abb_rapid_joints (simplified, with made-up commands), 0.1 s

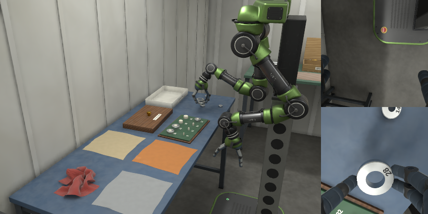R joints 8 -14 128 24 -84 143, 405 -227 948, -3 -3 -100, -84 -55 4, 47, tips 0 -33 145, 12 32 146, -12 32 146. L joints 0 -49 123 0 -103 -6, 116 212 804, 19 -6 -98, -98 7 -20, 126, tips 0 75 145, 12 -74 147, -12 -74 147. Torso joints 698. Base. Camera -122 1648 1690, 38 -85 -38, -91 -40 -1
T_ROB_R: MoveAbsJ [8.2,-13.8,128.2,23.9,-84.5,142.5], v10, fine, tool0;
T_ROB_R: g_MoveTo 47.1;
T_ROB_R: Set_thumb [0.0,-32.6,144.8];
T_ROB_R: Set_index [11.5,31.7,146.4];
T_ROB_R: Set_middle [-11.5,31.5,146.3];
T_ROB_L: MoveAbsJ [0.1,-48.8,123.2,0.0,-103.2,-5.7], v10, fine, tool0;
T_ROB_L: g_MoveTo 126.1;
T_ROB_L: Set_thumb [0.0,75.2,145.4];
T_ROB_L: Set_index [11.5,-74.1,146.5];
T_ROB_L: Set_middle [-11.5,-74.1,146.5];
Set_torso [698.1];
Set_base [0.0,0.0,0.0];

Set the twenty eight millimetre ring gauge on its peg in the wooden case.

T_ROB_R: MoveAbsJ [-2.2,-11.2,126.1,22.0,-83.6,145.8], v500, fine, tool0;
T_ROB_R: g_MoveTo 32.1;
T_ROB_R: Set_thumb [0.0,-19.8,141.9];
T_ROB_R: Set_index [11.5,21.0,144.4];
T_ROB_R: Set_middle [-11.5,20.8,144.3];
T_ROB_L: MoveAbsJ [0.2,-48.8,123.2,0.0,-103.2,-5.8], v10, fine, tool0;
Set_base [0.0,0.2,0.0];
